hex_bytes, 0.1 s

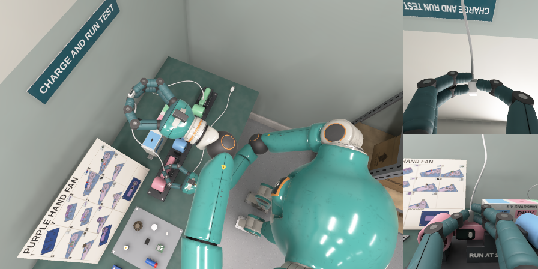R -141 908 173, -90 -8 44, 44 -7 89, 3, tips 0 -11 145, 12 8 147, -12 10 147. L -151 414 248, -86 -29 42, -44 0 -90, 8, tips 0 17 129, 12 -6 130, -12 -10 131. Base. Camera 1012, 1 94 35, 100 -1 0

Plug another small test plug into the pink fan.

82A7FD7FE800800800FFF8007538538008A0840800899840800800800800800800FFF800800800800800800800800800800800800
